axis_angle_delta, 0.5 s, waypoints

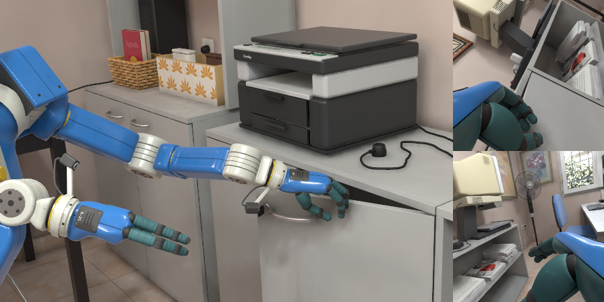R 538 -126 815, 59 59 -55, 78 -60 18, 96, tips 15 -12 123, 21 106 124, 4 106 125. L 750 287 687, 41 35 -84, -90 4 -43, 15, tips 15 -33 123, 21 -63 125, 4 -63 125. Base. Camera 905 -947 1225, -28 91 -30, 96 27 -7

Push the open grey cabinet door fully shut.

right position: 0.0 0.0 0.0
left position: 2.1 5.7 0.0; rotation: 0.62 0.31 -0.72 14.9; gripper: 2.0; thumb: 0.0 0.4 0.2; index: 0.0 -0.2 0.0; middle: 0.0 -0.1 0.0
base: 0.0 0.0 0.0
